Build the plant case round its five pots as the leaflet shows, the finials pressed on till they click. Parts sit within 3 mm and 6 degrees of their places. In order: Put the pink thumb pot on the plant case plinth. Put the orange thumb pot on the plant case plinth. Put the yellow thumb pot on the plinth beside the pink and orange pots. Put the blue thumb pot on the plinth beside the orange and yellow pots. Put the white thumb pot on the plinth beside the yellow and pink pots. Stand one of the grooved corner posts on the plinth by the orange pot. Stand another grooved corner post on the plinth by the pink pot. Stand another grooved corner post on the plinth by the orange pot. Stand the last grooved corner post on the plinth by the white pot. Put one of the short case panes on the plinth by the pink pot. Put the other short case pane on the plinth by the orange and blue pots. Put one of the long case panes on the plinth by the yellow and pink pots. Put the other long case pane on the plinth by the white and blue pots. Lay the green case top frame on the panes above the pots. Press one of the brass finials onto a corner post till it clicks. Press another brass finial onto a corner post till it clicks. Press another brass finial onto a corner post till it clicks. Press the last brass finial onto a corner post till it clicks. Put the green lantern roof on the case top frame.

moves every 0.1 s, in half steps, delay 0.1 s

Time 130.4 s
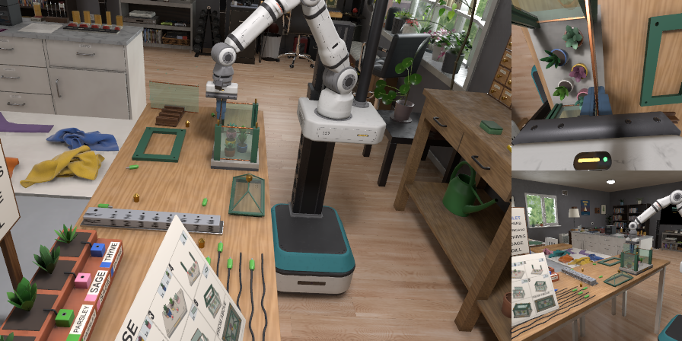C530 R479653605500600500400500498010e546542641

hold
R500482500
R500456500
R494434509500506500500
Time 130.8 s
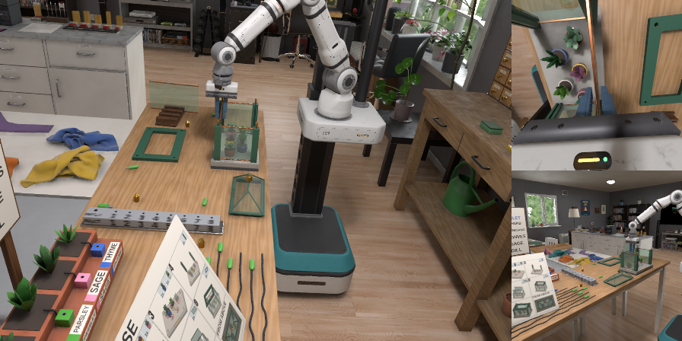C530 R479652604500600500400500498015e546542641

R487424522500514500503
R480438530500520500500
R479464531502520499500
R470480546502528499500
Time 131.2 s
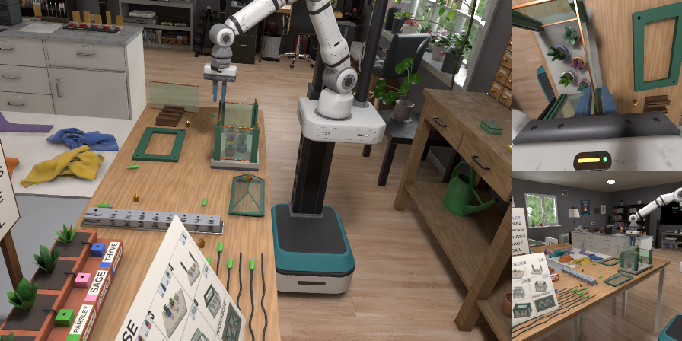C530 R477638608500600500400500506018e551538646

R454484568500540500500
R441488590500552500500
R433496604500560500500
R430500609500562500500
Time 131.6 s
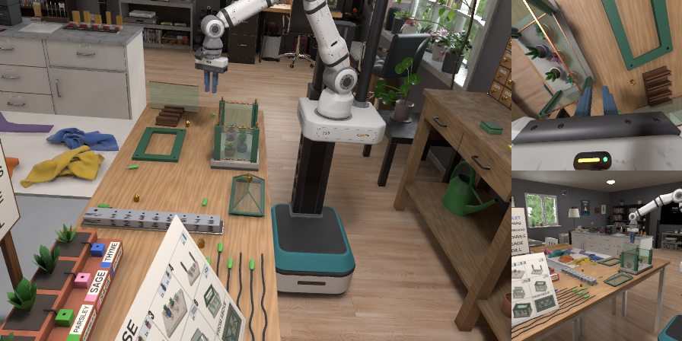C530 R466635624501600500408501539018e547539651

R428500610500562500500
R428500610501564502500
R428502610501564502500
R428500610501562502500
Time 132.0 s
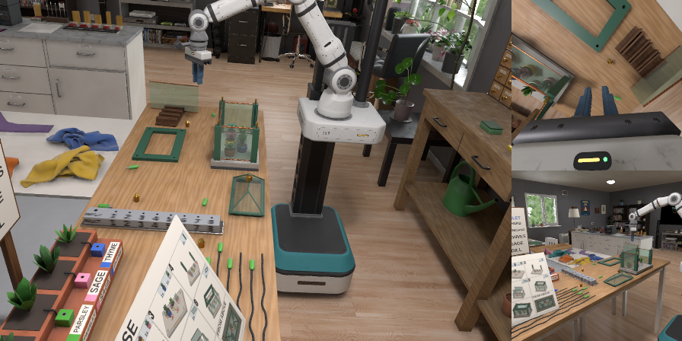C530 R452635645501600499431501572018e538543659

R429500612500562500500
R428500610500562500500
R428502610501562502500
R437506598501556502500
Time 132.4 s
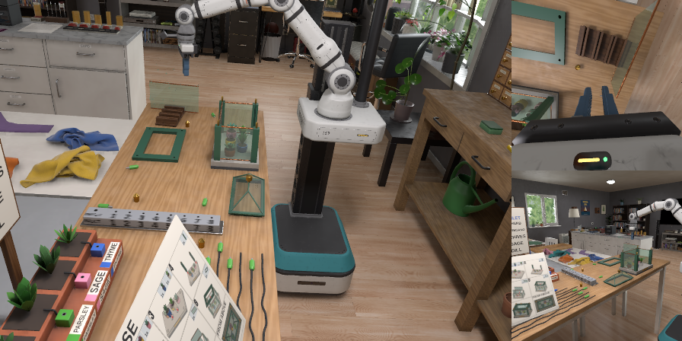C530 R435635671501600499476501597018e527552669

R448514580501546502500
R466528551501530502500
R484542525501516502500
R493534508
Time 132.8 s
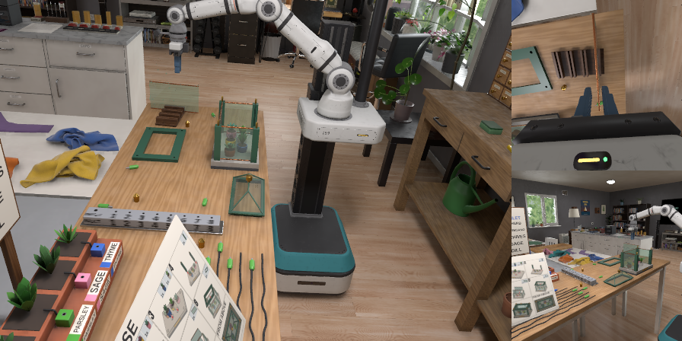C530 R426638685500600500504500600018e517563677

hold
R500502500500500500500
hold
hold
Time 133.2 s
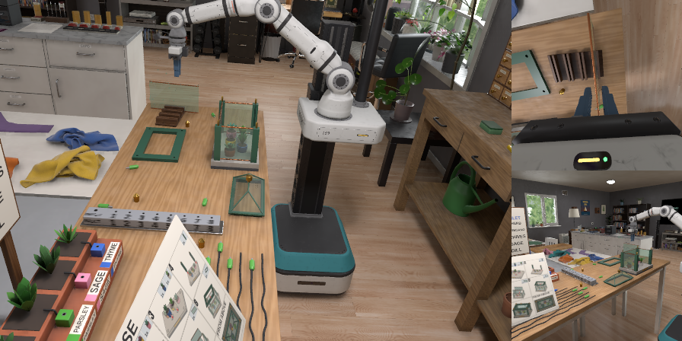C530 R425642686500600500507500600018e516565677

R502510499
R503524498503500500500
R503542498
R500554497503498500500
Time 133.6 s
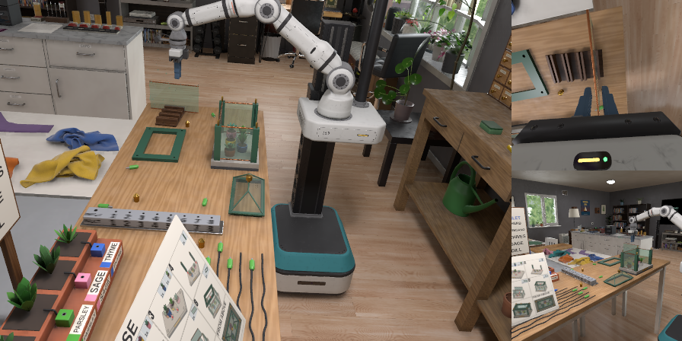C530 R426645686500600500507500600018e516565677

R502558499
R502552499
R502534499
R500516500500500500482
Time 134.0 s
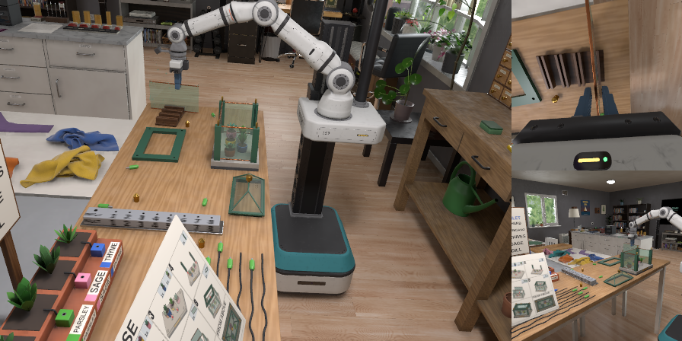C530 R426657686500600502506498600018e514568677

R500506500
hold
hold
hold
